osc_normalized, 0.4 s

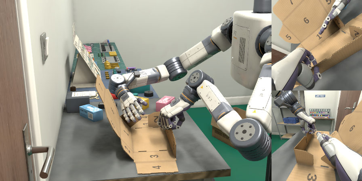R 485 -87 47, -60 31 -74, 16 95 26, 30, tips 55 104 74, 27 144 97, 4 153 102, -17 144 97, -40 123 85. L 413 89 52, 2 -1 -100, -100 2 -2, 0, tips 18 -39 103, 20 -55 104, 7 -46 63, -10 -43 55, -22 -42 50. Base. Camera 644 1303 582, -8 -95 -28, -100 9 -2

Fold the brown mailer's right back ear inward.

[-0.151, 0.007, -0.200, 0.126, -0.565, 0.143, 0.38, 0.000, 0.000, 0.000, 0.000, 0.000, 0.000, 0.000, 0.000, 0.000, 0.000, 0.000, 0.000, -0.003, 0.006, 0.001, 0.000, 0.000, 0.000, 0.000, 0.000, 0.000, 0.99, 0.000, 0.000, 0.000, 0.000, 0.000, 0.000, 0.000, 0.000, 0.000, 0.000, 0.000, 0.000, 0.000, 0.000, 0.000, 0.000, 0.000, 0.000]
